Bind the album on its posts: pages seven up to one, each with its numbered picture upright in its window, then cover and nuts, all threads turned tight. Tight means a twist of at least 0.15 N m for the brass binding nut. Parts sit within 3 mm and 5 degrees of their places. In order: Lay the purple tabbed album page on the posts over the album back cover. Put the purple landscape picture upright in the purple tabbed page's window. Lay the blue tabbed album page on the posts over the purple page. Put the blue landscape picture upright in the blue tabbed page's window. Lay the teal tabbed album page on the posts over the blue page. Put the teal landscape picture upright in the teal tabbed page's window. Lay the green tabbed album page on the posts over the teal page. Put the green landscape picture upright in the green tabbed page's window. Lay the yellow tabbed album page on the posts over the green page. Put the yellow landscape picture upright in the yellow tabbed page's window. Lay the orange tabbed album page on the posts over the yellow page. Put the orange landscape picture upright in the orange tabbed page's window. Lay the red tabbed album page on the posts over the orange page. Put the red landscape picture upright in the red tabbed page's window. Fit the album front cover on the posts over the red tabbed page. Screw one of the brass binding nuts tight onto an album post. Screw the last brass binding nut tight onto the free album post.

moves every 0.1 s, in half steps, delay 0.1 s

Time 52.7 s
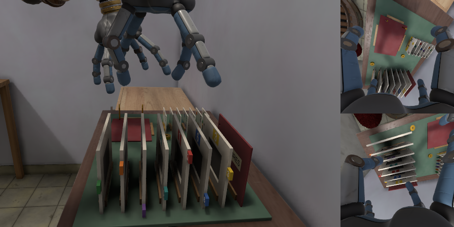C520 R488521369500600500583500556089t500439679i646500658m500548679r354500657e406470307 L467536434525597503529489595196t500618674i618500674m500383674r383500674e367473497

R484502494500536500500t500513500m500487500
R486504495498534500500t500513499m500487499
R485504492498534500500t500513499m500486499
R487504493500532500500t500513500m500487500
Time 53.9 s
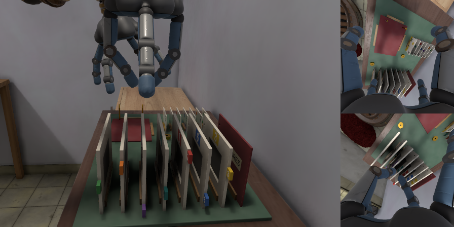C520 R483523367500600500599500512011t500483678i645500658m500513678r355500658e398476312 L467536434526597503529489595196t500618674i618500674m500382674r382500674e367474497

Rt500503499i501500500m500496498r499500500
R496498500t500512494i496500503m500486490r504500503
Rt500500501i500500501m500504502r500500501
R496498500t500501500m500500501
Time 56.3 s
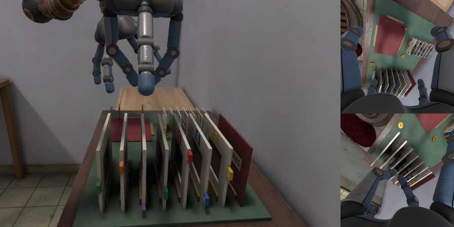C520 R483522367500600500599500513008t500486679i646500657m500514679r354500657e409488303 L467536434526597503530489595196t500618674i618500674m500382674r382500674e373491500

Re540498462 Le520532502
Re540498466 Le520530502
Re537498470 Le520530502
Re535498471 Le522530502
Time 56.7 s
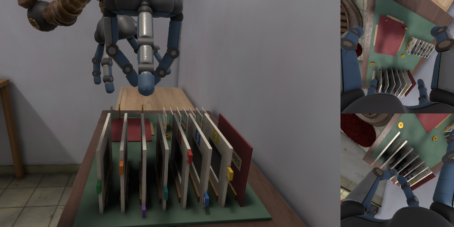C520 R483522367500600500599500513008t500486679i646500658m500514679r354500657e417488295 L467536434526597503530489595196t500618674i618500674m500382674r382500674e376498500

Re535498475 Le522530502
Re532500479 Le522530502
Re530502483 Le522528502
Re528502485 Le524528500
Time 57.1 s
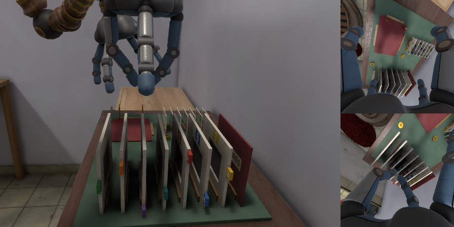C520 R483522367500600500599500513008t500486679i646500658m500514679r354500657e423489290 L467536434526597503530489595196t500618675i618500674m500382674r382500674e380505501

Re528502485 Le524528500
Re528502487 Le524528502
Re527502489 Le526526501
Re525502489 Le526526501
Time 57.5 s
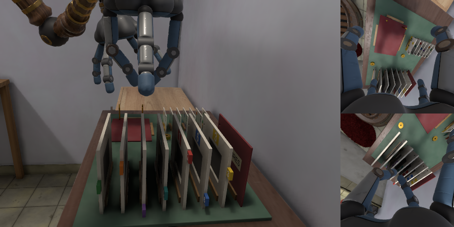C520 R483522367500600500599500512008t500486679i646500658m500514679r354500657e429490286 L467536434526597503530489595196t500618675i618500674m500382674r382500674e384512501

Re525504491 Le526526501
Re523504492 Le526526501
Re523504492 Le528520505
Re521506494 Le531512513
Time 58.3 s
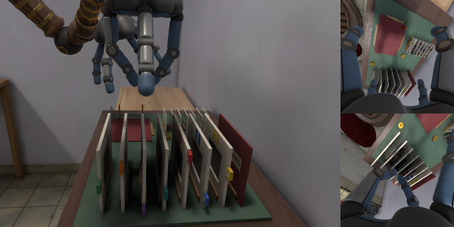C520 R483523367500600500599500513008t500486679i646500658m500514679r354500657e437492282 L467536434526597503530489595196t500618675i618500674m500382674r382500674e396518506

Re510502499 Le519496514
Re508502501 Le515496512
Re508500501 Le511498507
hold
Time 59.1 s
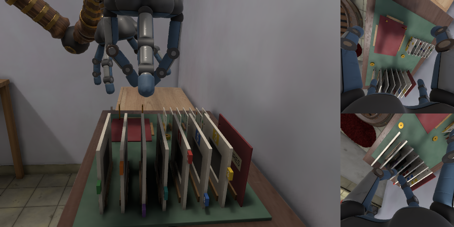C520 R483522366500600500599500513008t500486679i646500658m500514679r354500657e439493282 L467536434526597503530489595196t500618675i618500674m500382674r382500674e400517510

hold
hold
R498514500e501488492 L498506500e501492506
R498532500e500476480 L498512500e503486514
R498550500e499470474 L498520502e502480522
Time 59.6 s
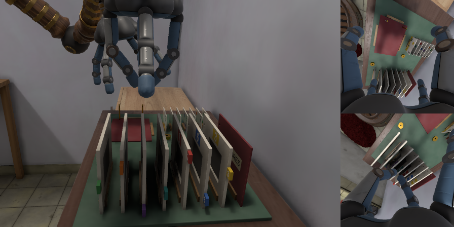C520 R483525367500600500599500513008t500486679i646500658m500514679r354500657e439490279 L467537434526597503530489595196t500618675i618500674m500382674r382500674e400516511

R498562500500500498500e497470474 L498528502e501476526
R498560498e498472478 L498526502e500478522
R498550498e500476484 L498520502500498500500e502484516
R496534500e503480490 L498512500e505484513
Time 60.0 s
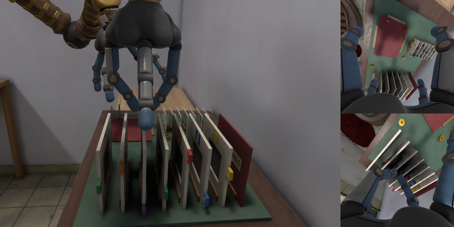C520 R483538366500600499599500513008t500486679i646500658m500514679r354500658e438484274 L467543434526597503529489595196t500618675i618500674m500382674r382500674e400511516

R498518500e503484494 Le507482511
R498508500e502492500
hold
hold
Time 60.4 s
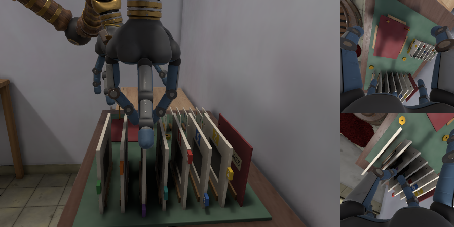C520 R483542366500600500599500513008t500486679i646500658m500514679r354500658e438482273 L467544434526597504529489595196t500618675i618500674m500382674r382500674e400509517

hold
hold
R498502500
R498508500
R498516500
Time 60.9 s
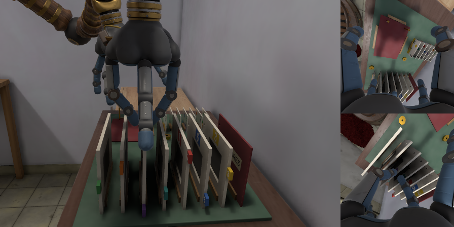C520 R483543366500600500599500513008t500486679i646500658m500514679r354500658e438482273 L467544434526597504529489595196t500618675i618500674m500382674r382500674e400509517

R498520498
R498520498
R496516500
R496512500
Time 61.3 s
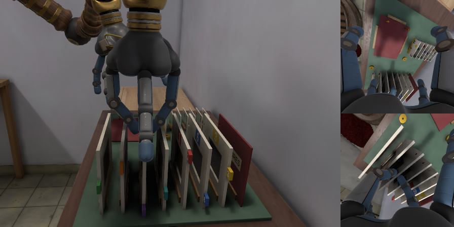C520 R483547366500600500599500513008t500486679i646500658m500514679r354500658e437485273 L467544434526597504529489595196t500618675i618500674m500382674r382500674e400509517

R498508500
hold
hold
Rt500503500m500497500
Rt500506500m500495500
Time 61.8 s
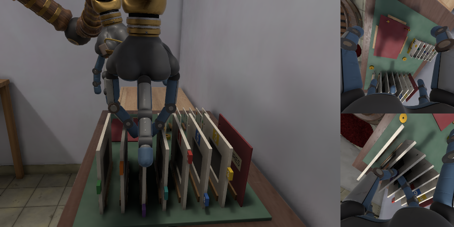C520 R483549366500600500599500513007t500486679i646500658m500513679r354500658e437485273 L467544434526597504529489595196t500618675i618500674m500382674r382500674e400509517

Rm500495500
Rt500501499m500498499
Rt500508494i497500503m500486491r503500503
Rt500517489i493500506m500475483r507500506
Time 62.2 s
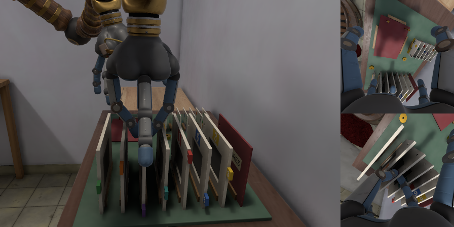C520 R483549366500600500599500513002t500489679i646500658m500511679r354500658e437485273 L467544434526597504529489595196t500618675i618500674m500382674r382500674e400509517

Rt500522485i493500506m500469477r507500506
Ri492500506r508500506
Ri492500506r508500506
Ri492500506r508500506
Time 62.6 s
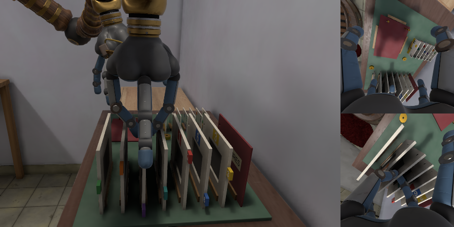C520 R484549366500600500599500513000t500491678i636500666m500510678r364500666e437485273 L467544434526597504529489595196t500618675i618500674m500382674r382500674e400509517

Ri492500505r508500505
Ri492500505r508500505
R498492502i492500505r508500505
R498484502i492500504r508500504
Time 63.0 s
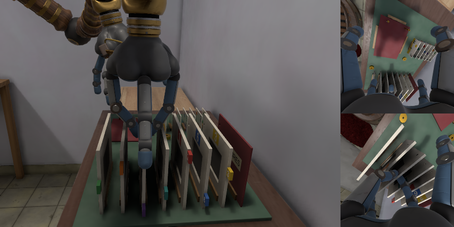C520 R484548366500600500599500513000t500491678i626500672m500510678r374500672e437485273 L467544434526597504529489595196t500618675i618500674m500382674r382500674e400509517

R498466500
R496450500e514472501
R496430500i495500502r505500502e518460502
R498414502e520456504
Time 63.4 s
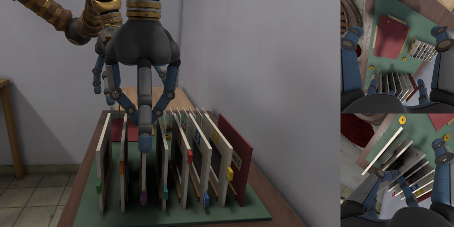C520 R483538366501600500599499513000t500491678i619500675m500510678r381500675e439480272 L467544434526597504529489595196t500618675i618500674m500382674r382500674e400509517

R498404502e521452506
R500402500500502502500e521446506 L498500502
R506410501499500506500e527418509
R516422502499500514500e533392515
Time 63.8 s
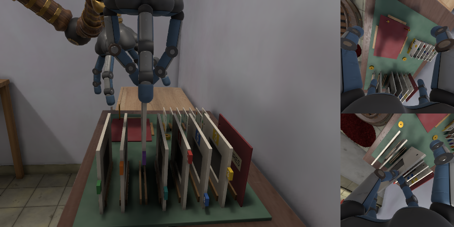C520 R484517366499600500599501512000t500491678i616500677m500510678r384500677e443466272 L467544434526597504529489595196t500618675i618500674m500382674r382500674e400509517

R536444504497500526500e538396536
R552466505496500536500e546406563
R559484508496500540500e548426579
R557490508496500538500e545444593
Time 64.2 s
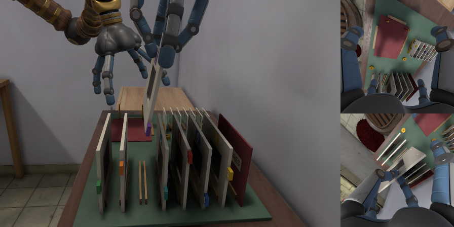C520 R494509367474597497596526512000t500491678i616500677m500510678r384500677e452445284 L467544434526597504529489595196t500618675i618500674m500382674r382500674e400509517

R544492505497500530500e536468582
R528494503498500520500e525484565
R512496499e516490540
R502498498498500502500
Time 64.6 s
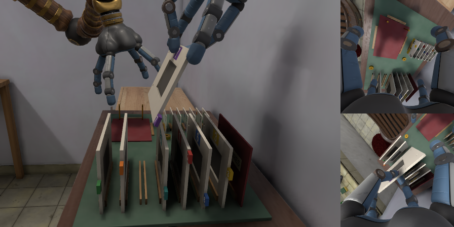C520 R501508368458591495590542511000t500491678i616500677m500510678r384500677e457440296 L467544434525597504529489595196t500618675i618500674m500382674r382500674e400509517

hold
hold
R498500500500500498500
hold
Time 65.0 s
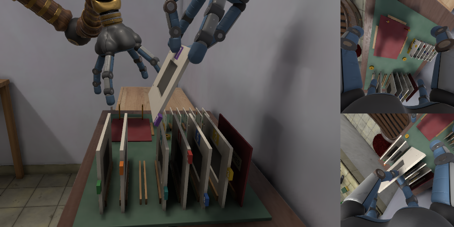C520 R501508368458591494590542511000t500491678i616500677m500510678r384500677e457439297 L467544434526597504529489595196t500618675i618500674m500382674r382500674e400509517

hold
L495486489503504492500e519470508
L493472475506508484500e535448512
R495496506e505496515 L490454457511512475500e547450495
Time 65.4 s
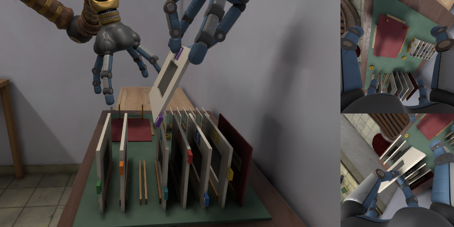C520 R501508368458591494590542511000t500491678i616500677m500510678r384500677e457439297 L467541432531595505531485594196t500618675i618500674m500382674r382500674e404504519

R494498516e506486521 L488442442513516467500e555456475
R492500537e510480537 L485432432516518461500
R488500559e515492550 L485428428518520458500
R485500583500500500500e521506569 L487428428519522456500
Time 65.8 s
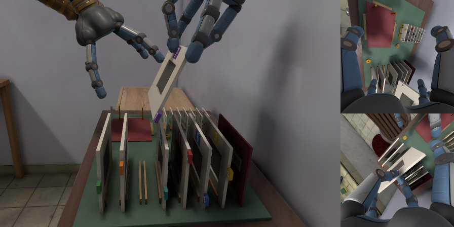C520 R499508376458591494590542511000t500491678i616500677m500510678r384500677e458436302 L465527418557581511536463586196t500618675i618500674m500382674r382500674e418493511

R484502599e520508578 L493434435516520457500
R483504605e519510586 L507456448514516459500
R484500601e515514584 L528478465512510461500
R485500585502500500500e511516571 L546504481508506465500
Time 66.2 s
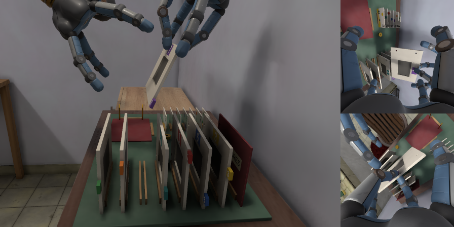C520 R496509398458590494590543511000t500491678i616500677m500510678r384500677e462437319 L469516406581558511531443576196t500618675i618500674m500382674r382500674e430482500

R487500563e508508559 L559524494503504468500
R492500537 L560530502502502478500
R494498516 L554528506501500486500e489514513
L542520504e484522514
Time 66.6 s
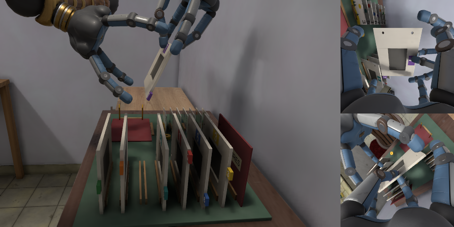C520 R494509408458590494590543511000t500491678i616500677m500510678r384500677e462438327 L482521406590542512521436574196t500618675i618500674m500382674r382500674e430481500

R496498498 L530514503e491508513
L516508502e495502510
L506504503
hold
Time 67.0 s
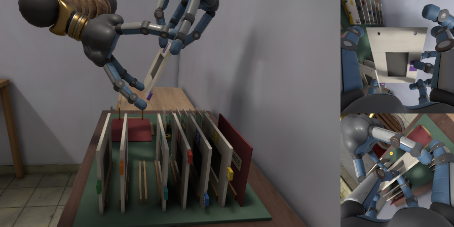C520 R494509407458590495590543512000t500491678i616500677m500510678r384500677e462438326 L487523406590542512520436574196t500618675i618500674m500382674r382500674e429483501

hold
hold
Lt500496502i497500502m500503502r503500502
L496498500t500491504i491500504m500508504r508500504
Lt500488504i488500504m500512504r512500504
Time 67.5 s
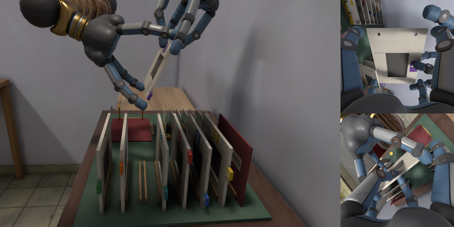C520 R494509407458590495590543512000t500491678i616500677m500510678r384500677e462438326 L487523407590542512521436574196t500616676i616500675m500384675r384500675e429483501

Li489500503m500512503r512500503
Lt500495501i490500501m500509501r509500501
Lt500498500i488500500m500511500r511500500
Lt500502500i499500501m500502501r502500501
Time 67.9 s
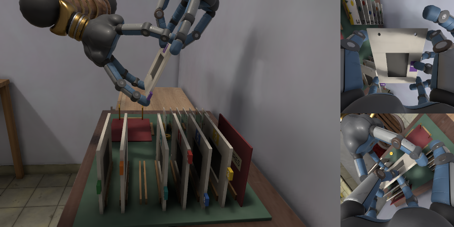C520 R494509407458590495590543512000t500491678i616500677m500510678r384500677e462438326 L487523407590542512521436574189t500605679i602500678m501397678r397500678e429483501

Lt500501500i492501503m499510503r510500503
L498498500498498498500t500493503i483501505m498519505r519499505
Lt500488504i473500505m499527505r527499505
L498498502500500500500i476500503
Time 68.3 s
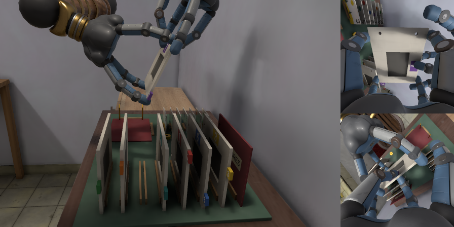C520 R494509408458591495590543512000t500491678i616500677m500510678r384500677e462438326 L487523407590542512520436574186t500606680i598499680m502400680r400502680e429483501

L498498502i479502503m497524504
Li480503503
Li481504502m495523503r524497503
Rt500515491m500476484 Lr524496503
Rt500505497m500491495
Rt500499500m500501500 Lt500488503i480505503
Rt500499500m500501500
Rt500499499m500501499 Li480506503m493523503r523495503
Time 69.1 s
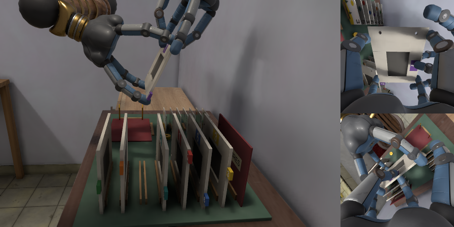C520 R494509408458591495590543512003t500489679i616500677m501512679r384500677e462438326 L487523407590542512520436574185t500606680i597498680m503401680r401502680e429483501

Rt500498499m499501499
hold
Rt500499500
Li480507503m492522503
R498494500
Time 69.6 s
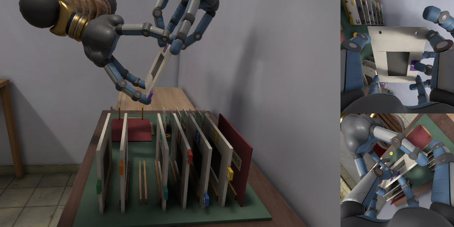C520 R494509407458590495590543512007t500487678i616500677m500513678r384500677e462438326 L487523407590542512520436574185t500606680i597499680m503401680r401503680e429483501

R502490500
R506482497 L496500500
R511474489500500498500 L496502500i480508503m491522503r523493503
R519478470501500490500i504500498r496500498 L492508503500500504500
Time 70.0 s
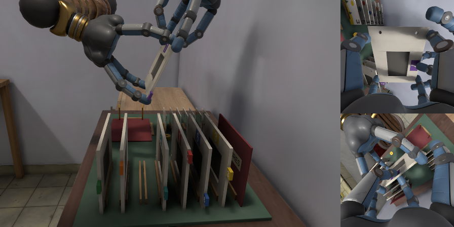C520 R496507407458591495590542512007t500487678i616500677m500513678r384500677e462437327 L487523407590542512520436574186t500606680i598499680m503401680r401503680e429483501

R524488446502500484500i515500492m500501500r485500492 L485514509499500510500
R524504420502500480500t500499501i520500488r480500488e488484424 L478518522498500520500m490522503
R524516406503500474500i520500488m500501501r480500488e482484406 L472522535497500532500
R524520400503500472500i515500489r485500489e478490403 L469524549495502544500
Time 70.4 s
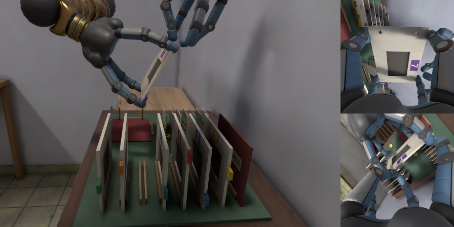C520 R502506394470595496595530512008t500486678i632500668m500514678r368500668e460432309 L483528411585552511527440575186t500606680i598500680m503401680r401503680e425484508

R524522402503500474500i510500493r490500493e472496405 L466526559497502552500i480509503m489522503
R524522404503502474500e469498410 L466526561496500554500
R523526410503502474500i503500497r497500497e466502416 L468530557494500554500
R517540429502500478500 L473540547494500554500
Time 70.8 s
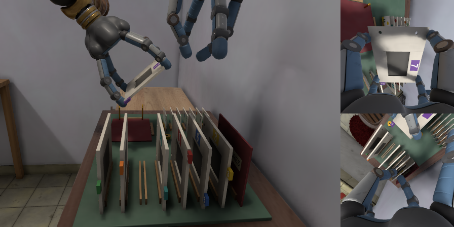C520 R509512372490599499599510512009t500486679i644500659m500514679r356500659e453431288 L475535423559580508547457577186t500606680i598500681m502401680r401503680e415484521

R511556453502500484500 L478550538494500554500i480510503r524492504
R506576483 L483564526494500554500
R499586506500500496500r499500500e509548509 L486572517495500552500
R496582520e514542522 L489568511495500544500
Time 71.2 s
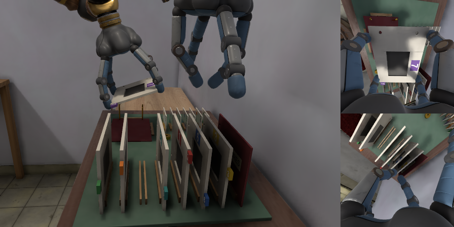C520 R512526364499600500599501512009t500486679i645500658m500514679r355500657e451439282 L469548430523597503560484578186t500606680i598500681m502401680r400503680e412487522

R496568522e513540526 L489558509497500534500i481511502m488521503r525491503e503514490
R494550519 L491540505498500520500e503516486
R494530516 L496522502499500508500
R493516507 L496510500
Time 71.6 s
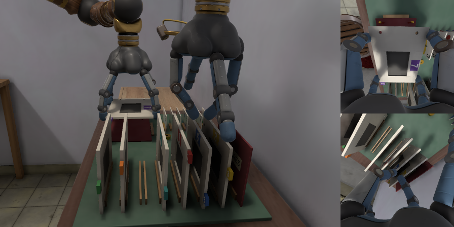C520 R512540369500600500599500512009t500486679i645500657m500514679r354500657e453445286 L467560431501600500562500579186t500606680i598500681m502401680r400503680e412491520

R496506504
R498500502500500500500
hold
Lt500487503i482512502m487521503r525490503
